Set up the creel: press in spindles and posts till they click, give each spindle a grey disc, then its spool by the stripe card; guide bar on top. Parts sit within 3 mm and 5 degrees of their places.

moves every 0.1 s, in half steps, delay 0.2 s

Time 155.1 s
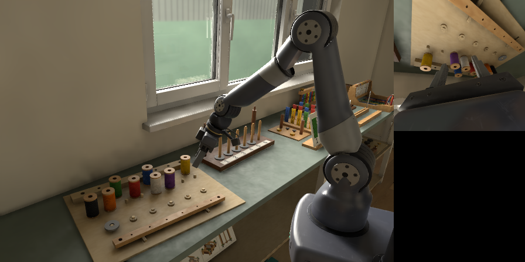C522 R493624476457590505488500401060e567511440

R414514435500484500500
R413516436500484500500
R412518438499484501500
R413520439499484501500
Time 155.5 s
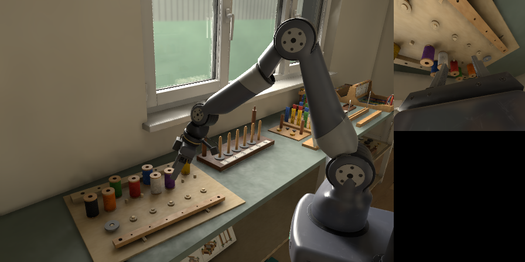C522 R474627461457590500501501400060e554516438

R411520440500486503500
R411522443500486503500
R410528445500488500500
R413534450500488500500
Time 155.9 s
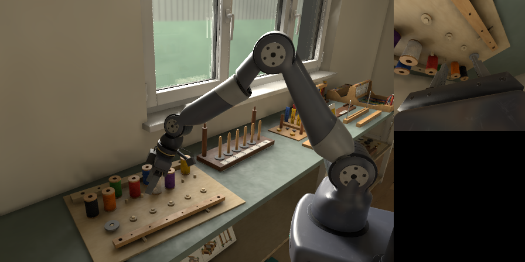C522 R454632448457590495513500401060e540526434

R415540453499490501500
R432546465499492501500
R451550477500494503500
R476544489500496503500
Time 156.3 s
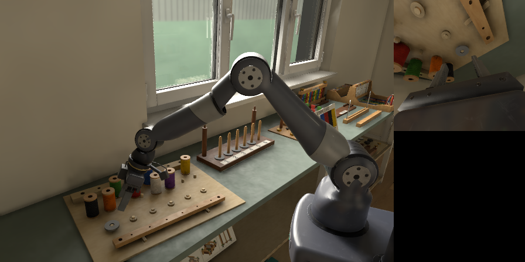C522 R435640437458590491521500402060e526540431

R494534497
R501518501
hold
hold
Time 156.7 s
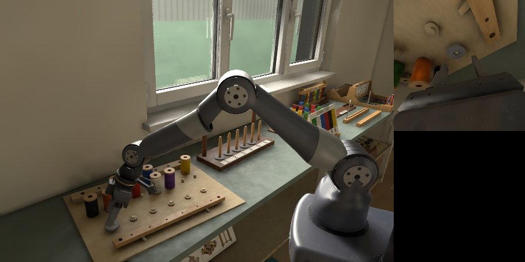C522 R430649435458590490523500403060e522546431

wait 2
R503498503
hold
R503498503
hold
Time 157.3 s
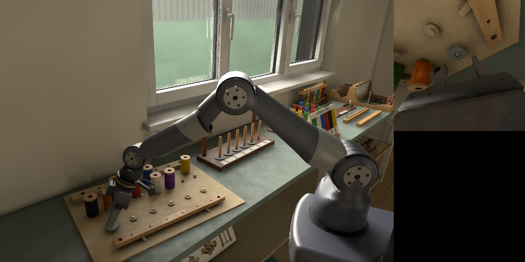C522 R430650435458590490523500403060e522546431

hold
hold
R503512500
R503526500
R503530500
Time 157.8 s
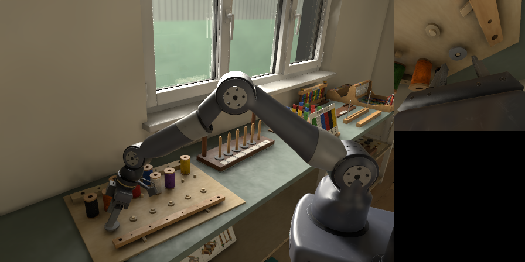C522 R430651435458590490523500403060e522547431

R500524500500500500475
R501514501
R501504501
R501498501
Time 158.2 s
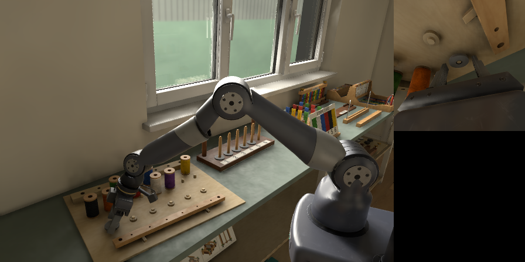C522 R430656435458590490523500403051e520550431

R503498500500500500460
R503498500500500500490
R503496500500500500490
R501484501500500500490
R503470503
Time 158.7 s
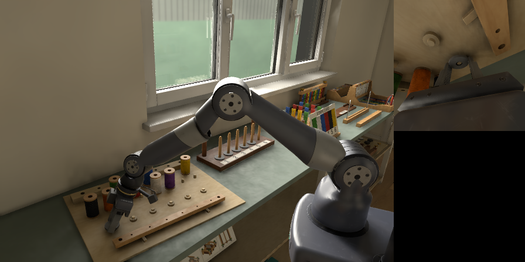C522 R430656435458590490523500403042e520550431

R512454513500502500500
R526446525500504500500
R545442545500506500500
R560448564500510500500
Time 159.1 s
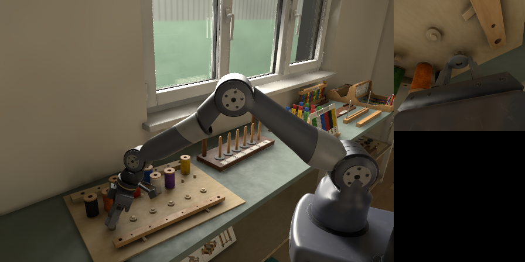C522 R431649437458590491522500403042e524544432

R568452576500512500500
R572458577500510500500
R572464577500512500500
R574468579500514500500
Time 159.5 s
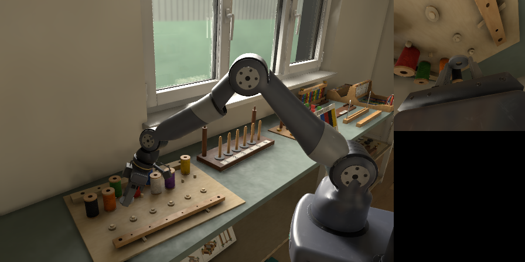C522 R444638451457590494515500401042e535531438

R574470579500514500500
R575472580500514500500
R575474580501514499500
R574476579501516499500
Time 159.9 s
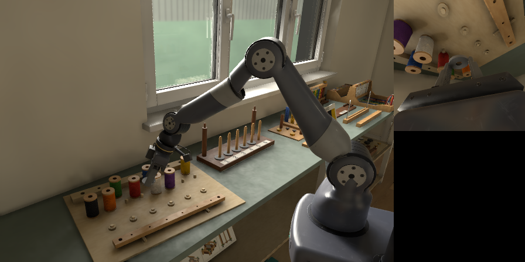C522 R460632468456590498505500400042e547523444

R575476580500516500500
R575478580499516499500
R575478580500518497500
R575478580501518499500
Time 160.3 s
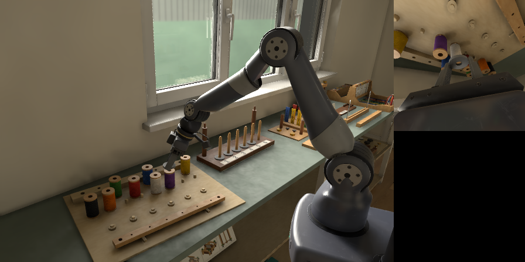C522 R476627486456590503494500400042e557518449

R575480580500518500500
R574480582500518500500
R575482580500518500500
R577482582501518499500
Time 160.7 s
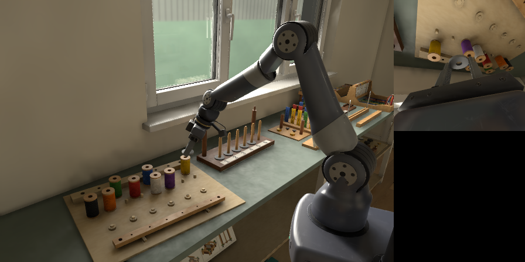C522 R493622504457590508480499402042e566515454

R575484580501518499500
R575484580500518500500
R574484582500518500500
R575486580501518499500
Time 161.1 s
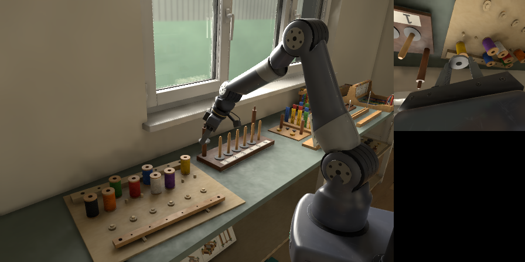C522 R509619521459590514467500406042e574515458

R575488580501518499500
R577488582500518500500
R575488583500518500500
R575488580501518499500
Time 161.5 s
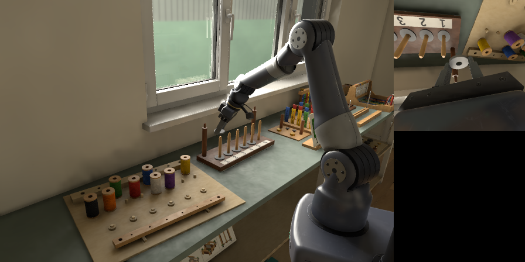C522 R526616539461590519455500411042e579516465

R577488582501516499500
R577490582501516501500
R576494582501516501500
R577494582501516499500
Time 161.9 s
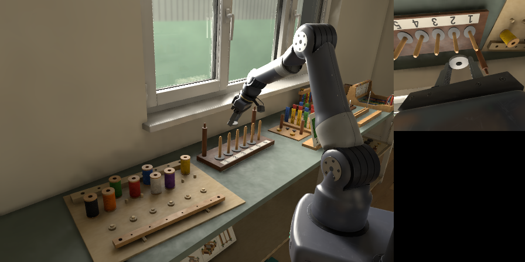C522 R543613557464590524444500417042e585520473

R575496580501514499500
R575498578500512500500
R577504579500512500500
R575508580501512499500
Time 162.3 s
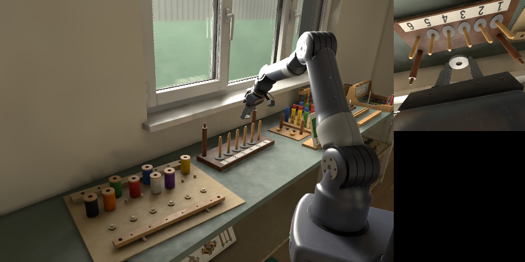C522 R559612575467590528435500424042e591527483

R568518573501510499500
R561526566500508500500
R542532545501506501500
R525536523503504500500
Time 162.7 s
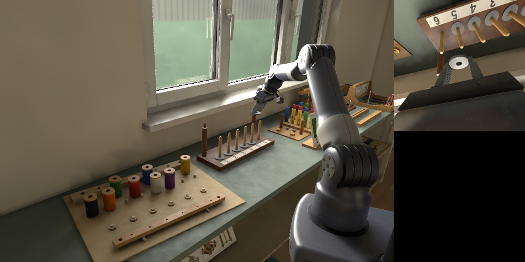C522 R575616592469590530429500429042e597540494

R508532506
R500526500
R499516499
hold
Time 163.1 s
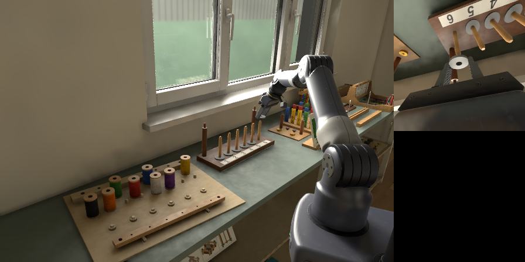C522 R580623597470590532428500431042e598544498

hold
R500496497
hold
hold
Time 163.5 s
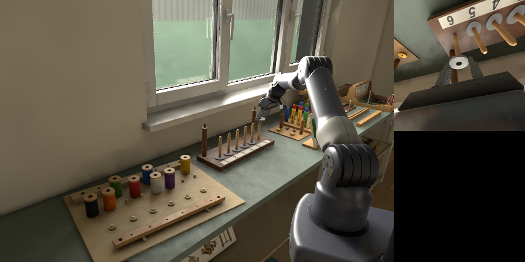C522 R580625597470590532428500431042e598545498

R499498496
R497498494
hold
hold
hold
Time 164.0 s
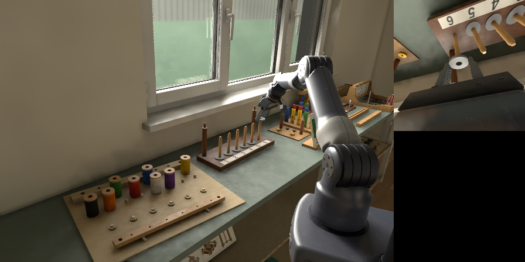C522 R580624596470590532428500431042e598544497

R500508497
R500518497
R500532497
R499546499501502501500
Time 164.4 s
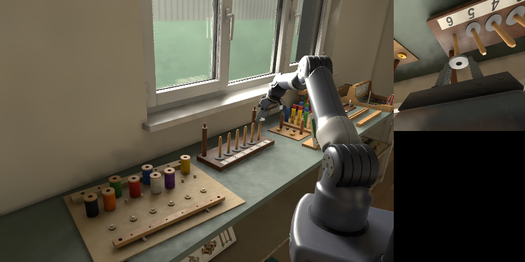C522 R580627596470590532428500431042e598545498

R500566500
R501580499
R501578499
R499564499
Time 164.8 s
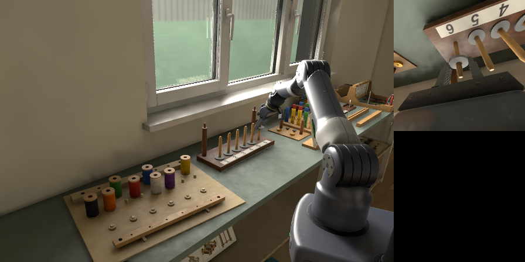C522 R580641596470590532427500432042e598551501

R499542499
R500522497500500500510
R501508499
R500504500
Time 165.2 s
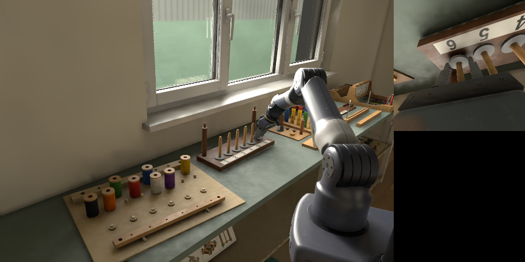C522 R580651596470590532427500432048e598556504

R499500499
hold
hold
hold
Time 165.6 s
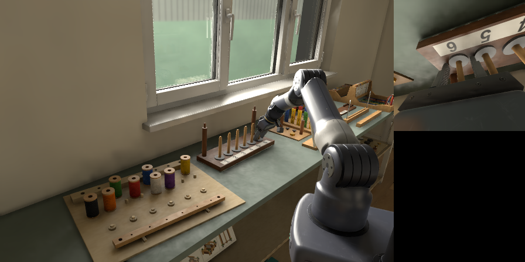C522 R580652596470590532427500432052e598557504

R504480493
R510462488
R513452485
R513448482500498500500
R514440476499492499500
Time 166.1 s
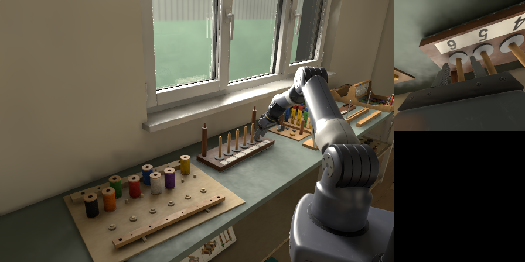C522 R581647595470590532427500432052e599551502

R511430471497486497500
R503418459495478494500
R489412444493470493500
R470420435493466493500
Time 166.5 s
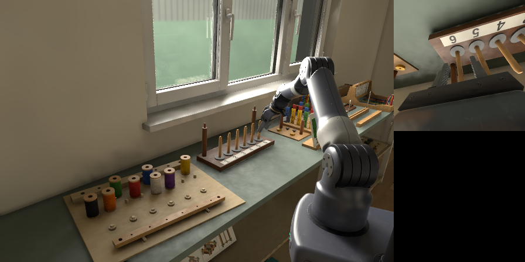C522 R583633590469590529433500426052e600541495

R456432432495464491500
R446448433493464490500
R440462436493464490500
R438472440496464490500
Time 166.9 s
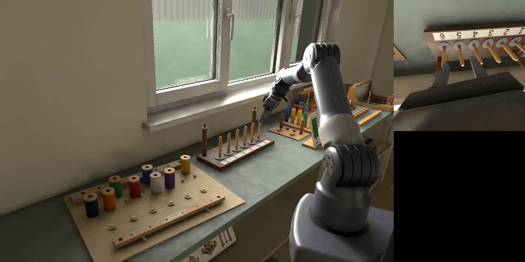C522 R576617576469593517454501411052e596530486

R438476443496464490500
R440482447496464490500
R440488447498464489500
R442490450499464490500
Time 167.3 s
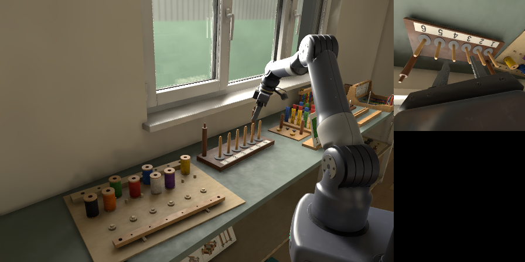C522 R563611563473596506479500402052e589525481

R442492453499464490505
R444496454500464489500
R443496457502464490500
R443496457502464490500
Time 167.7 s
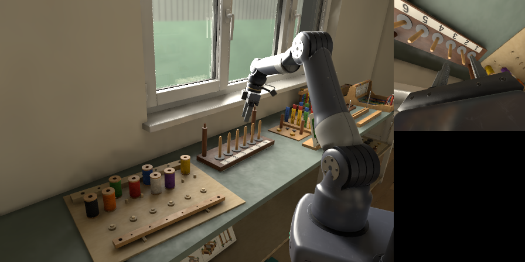C522 R550609553481598499507500400057e582523476

R446498460502464490500
R446500460503464489500
R446500463505464490500
R446502463505464490500
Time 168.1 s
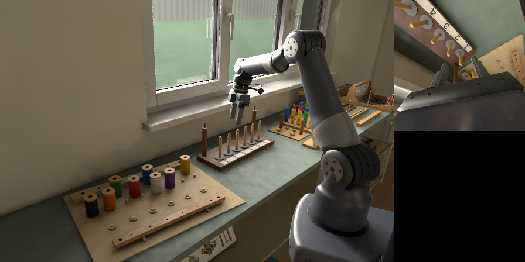C522 R538609544489599496534500406057e575523473

R447502464505464490500
R447502464506464492500
R447502464506464492500
R446504466506464492500
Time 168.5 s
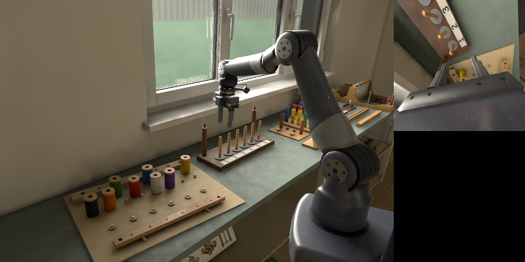C522 R525610537498600498558500419057e568523469

R446504466507464493500
R446504466509464495500
R447504467509464495500
R446506468509466495500
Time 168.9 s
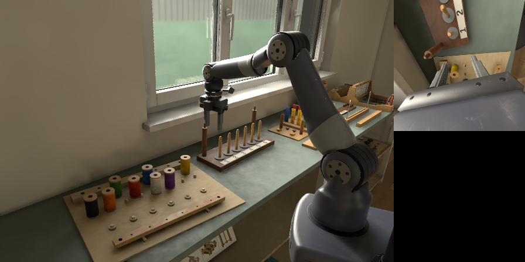C522 R513611529504600504578500438057e561523465

R444506470510466496500
R443506468510464496500
R442506467510464496500
R442508467510464496500
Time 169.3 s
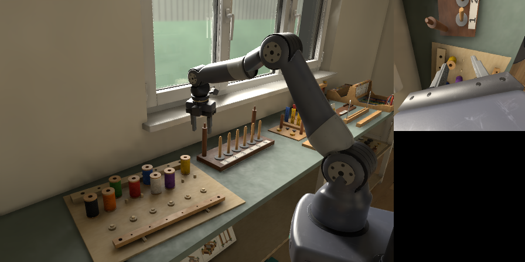C522 R501612523506599513592500461057e555525460

R443508468510464499500
R442508467511464500500
R439508467511464500500
R437510465511464500500
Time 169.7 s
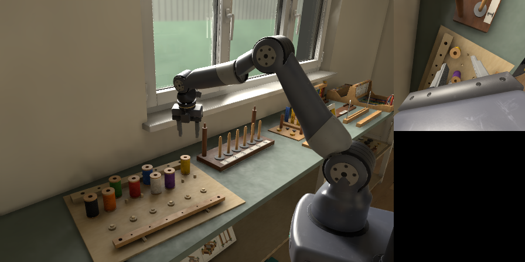C522 R488614516503598521599500487057e549526456

R436510467511464500500
R433508464510464502500
R432510462510464502500
R432512462510464505500
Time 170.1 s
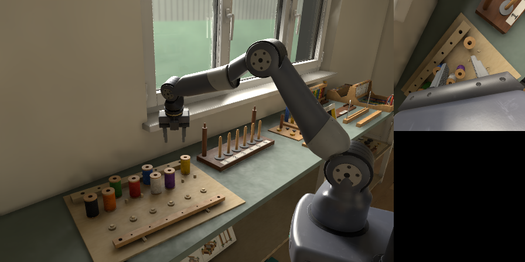C522 R473617508496595530599499515057e543529451

R428512461510464505500
R424514459510464505500
R419516458510464507500
R418520456510464507500
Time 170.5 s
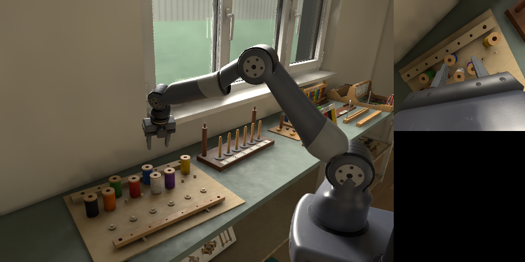C522 R457620500486593534591499541057e536533447

R414522452508464506500
R410524450507466507500
R410528450507468507500
R424532456507472507500
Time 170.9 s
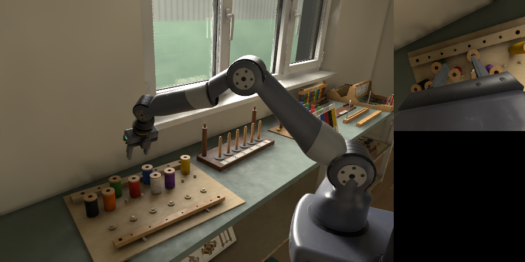C522 R438625490472590535577499564057e528542443

R440534465504480507500
R467532482501488504500
R487532495
R501518501
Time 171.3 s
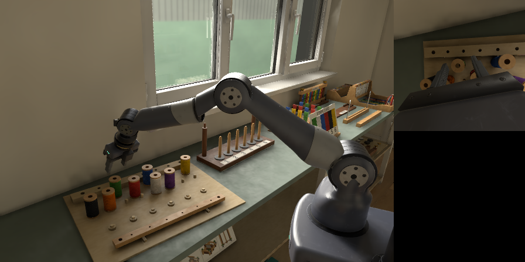C522 R422632481462587532564499577057e521552441

hold
hold
hold
hold
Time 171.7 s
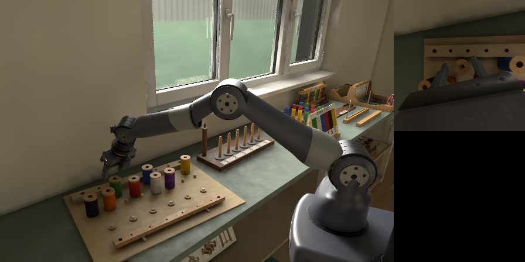C522 R422636481462587532563499577057e520553441

hold
R503498503
hold
R504500502
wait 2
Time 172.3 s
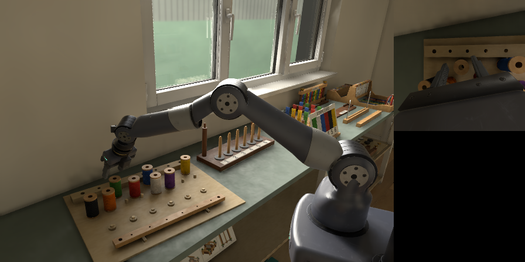C522 R422636482462587532563499577057e520553442

hold
R501512501
R501530501
R501542501
R500544500
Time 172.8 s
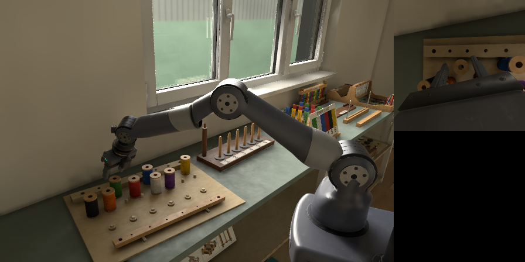C522 R422638482462587532563499577057e520555442

R500540500
R500532500501500501460
R501516501501500501460
R503506500500500500460
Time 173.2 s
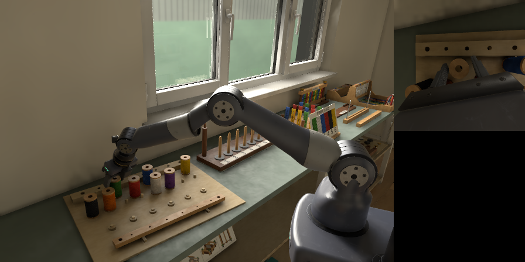C522 R422647482462587532563499577057e518560442

R503498500500500500460
R503498500500500500490
R503498500500500500490
R503496500500500500490
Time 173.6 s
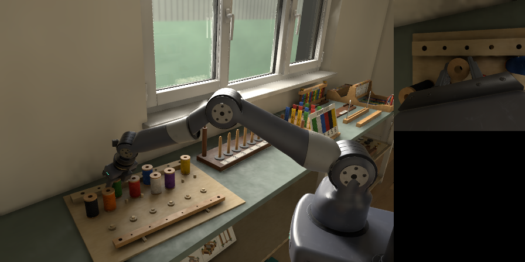C522 R422649482462586532563499577041e517560442

R503484500
R501470501
R501452501
R505438506500504500500
R515420516500510500500
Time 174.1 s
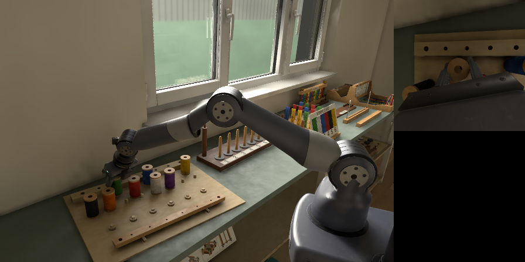C522 R422645482462586532563499577041e519557442

R526410531500512500500
R541414547500516500500
R555424558500518500500
R566436567500520500500
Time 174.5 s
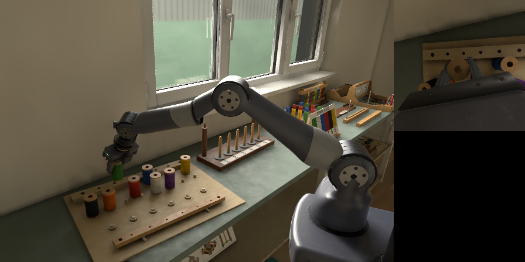C522 R426628487464586535569499573041e524547443

R574446570500522500500
R580456571500524500500
R583464571500524500500
R587472569500524500500
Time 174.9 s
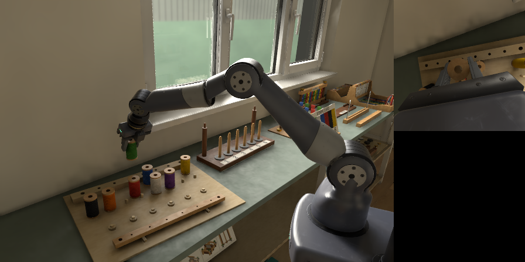C522 R440615501470586540579499561041e534536447

R590476567500524500500
R593478564500526500500
R593482561499526499500
R596486558499526499500
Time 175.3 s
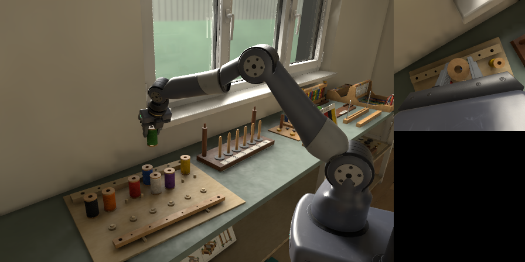C522 R459609516477586545589500545041e544528452

R597488557501526499500
R599490553501526499500
R599492550500524500500
R602494550500522500500
